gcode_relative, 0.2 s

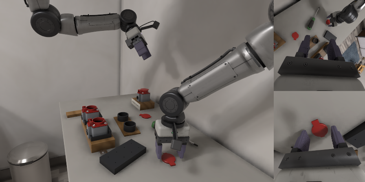R 120 -233 28, 0 -1 -100, -41 91 -1, 59. L 345 -66 309, -31 -58 -76, -94 4 35, 48. Base. Camera -353 -271 372, 91 30 -30, 33 -94 4

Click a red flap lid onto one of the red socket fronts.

T1 G91 G1 X0.3 Y-0.1 Z-10.4
